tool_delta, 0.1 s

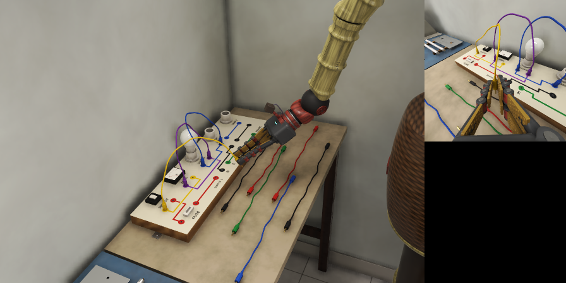R 24 767 1058, -82 56 -13, -15 0 99, 12. Base. Camera 878, -5 55 83, 100 9 0

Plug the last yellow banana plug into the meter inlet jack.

R505507526485528507488 B500500500
